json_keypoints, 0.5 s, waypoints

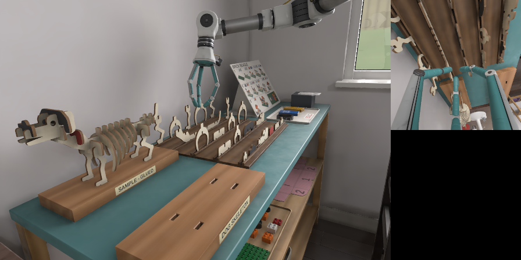R 503 -484 154, 12 26 -96, -25 94 22, 23, tips 0 -18 200, 15 9 199, -16 9 200. Base. Camera 471 459 342, 6 -95 -29, -100 -4 -5
{"arm": {"points": [488.4, -515.1, 268.5, 508.8, -504.3, 148.8, 497.9, -463.9, 158.3], "thumb": [0.0, -17.9, 199.8], "index": [15.4, 8.9, 199.4], "middle": [-15.6, 8.9, 199.8]}, "base": [0.0, 0.0, 0.000]}

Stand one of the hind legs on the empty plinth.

{"arm": {"points": [572.5, -473.6, 251.9, 589.9, -465.8, 131.5, 563.3, -432.1, 137.6], "index": [15.6, 8.9, 199.9], "middle": [-15.6, 8.8, 199.9]}, "base": [0.1, -0.3, 0.000]}
